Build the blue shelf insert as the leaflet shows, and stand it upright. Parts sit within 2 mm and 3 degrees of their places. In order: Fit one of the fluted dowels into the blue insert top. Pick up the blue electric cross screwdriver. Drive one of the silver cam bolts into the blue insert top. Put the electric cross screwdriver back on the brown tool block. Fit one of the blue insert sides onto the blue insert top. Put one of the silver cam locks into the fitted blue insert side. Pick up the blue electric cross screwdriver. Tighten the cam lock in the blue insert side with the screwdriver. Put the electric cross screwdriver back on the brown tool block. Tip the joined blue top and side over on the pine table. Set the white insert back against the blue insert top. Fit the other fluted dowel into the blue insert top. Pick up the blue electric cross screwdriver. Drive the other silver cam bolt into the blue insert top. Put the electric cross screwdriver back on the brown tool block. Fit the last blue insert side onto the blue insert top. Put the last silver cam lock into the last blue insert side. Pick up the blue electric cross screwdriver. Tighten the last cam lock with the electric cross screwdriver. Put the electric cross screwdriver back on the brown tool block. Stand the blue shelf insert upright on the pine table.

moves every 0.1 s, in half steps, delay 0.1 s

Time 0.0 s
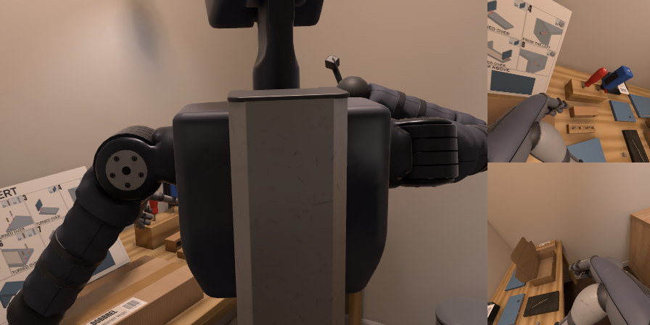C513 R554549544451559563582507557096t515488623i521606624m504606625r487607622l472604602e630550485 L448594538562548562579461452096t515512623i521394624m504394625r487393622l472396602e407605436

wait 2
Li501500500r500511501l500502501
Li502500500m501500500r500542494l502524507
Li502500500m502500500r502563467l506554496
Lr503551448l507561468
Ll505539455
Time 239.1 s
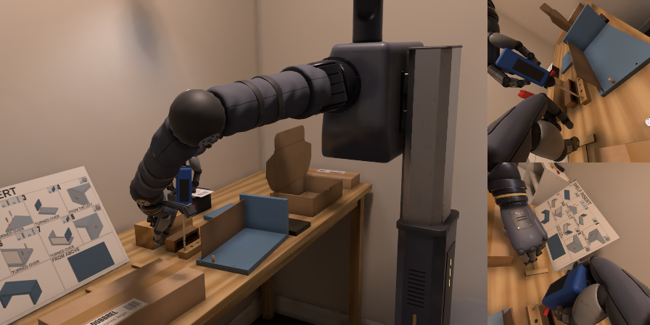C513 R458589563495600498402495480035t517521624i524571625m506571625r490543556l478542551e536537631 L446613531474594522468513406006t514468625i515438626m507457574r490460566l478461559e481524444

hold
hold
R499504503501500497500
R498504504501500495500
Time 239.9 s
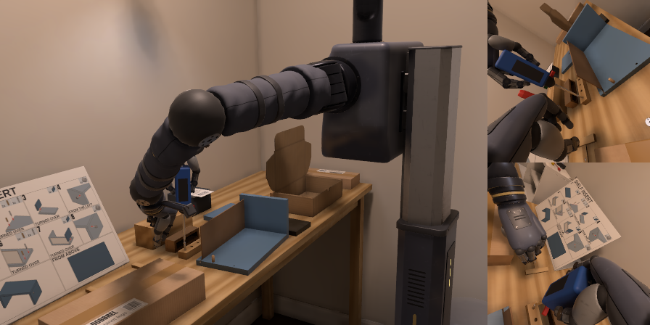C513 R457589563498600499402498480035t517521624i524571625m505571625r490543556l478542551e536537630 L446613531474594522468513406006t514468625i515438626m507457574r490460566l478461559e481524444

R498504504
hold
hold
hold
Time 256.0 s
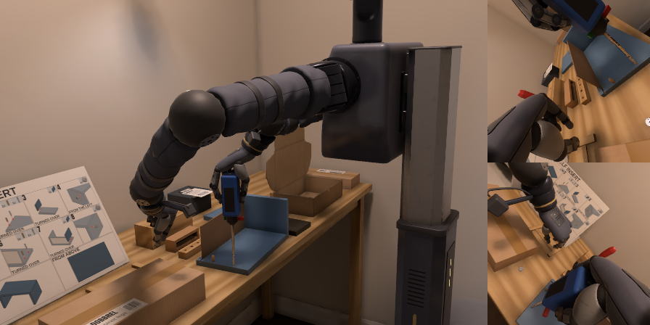C513 R491589539500600499403501525035t515520624i524570625m508571625r490543556l478542551e533551612 L446613531474594522468513406006t514468625i515438626m507457574r490460566l478461559e481524444

R501522502
R501526502i497479494
R499530503t505543483i497480494m498479492
R499532503e510520497
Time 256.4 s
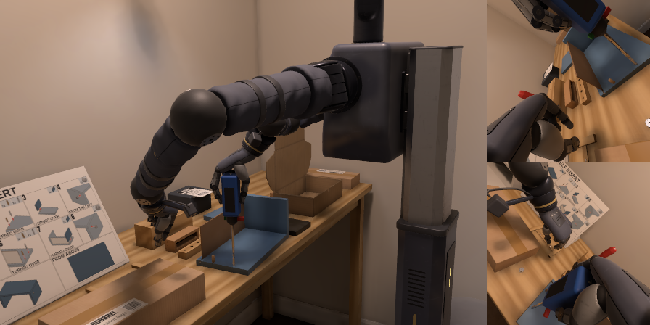C513 R491589538499600499403500524035t514520624i524570625m508571625r490543556l478542551e533551612 L446612531474594522468513406006t514468625i515438626m507457574r490460566l478461559e481524444

R500534504e513528495
Re513530495
R501534506
hold
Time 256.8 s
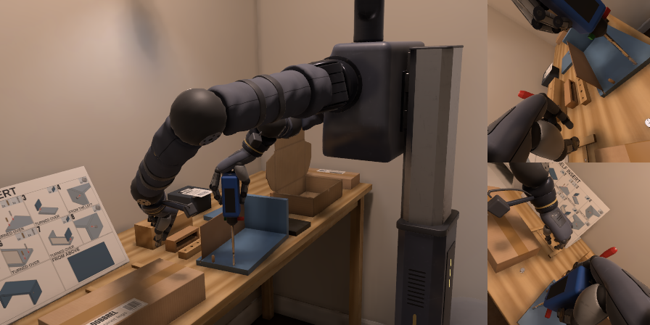C513 R491590538499600498403499524035t512521624i524570625m507572625r490543556l478542551e535554611 L446612531474594522468513406006t514468625i515438626m507457574r490460566l478461559e481524444

hold
R500530507
R501520506
R501510506
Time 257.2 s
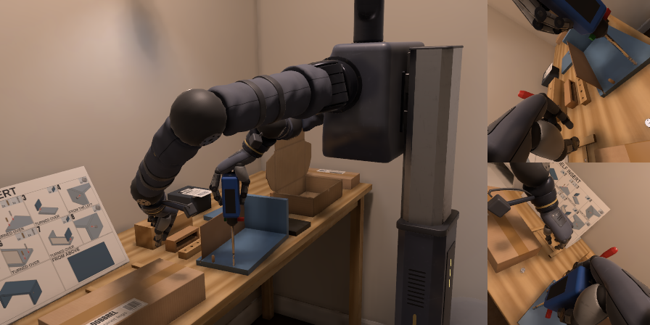C513 R491590538499600498403499524035t511521624i524570625m507572625r490543556l478542551e535555611 L446612531474594522468513406006t514468625i515438626m507457574r490460566l478461559e481524444

R500504504
R500500504
R502498503
hold
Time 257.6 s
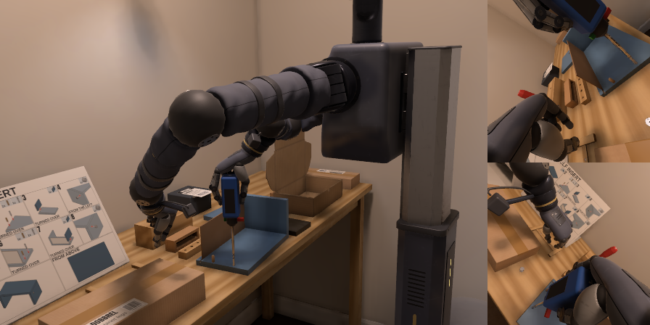C513 R491590539500600499403500524035t512521624i524571625m507572625r490543556l478542551e535555611 L446613531474594522468513406006t514468625i515438626m507457574r490460566l478461559e481524444

Rt506541483
hold
R500502500
R500508500
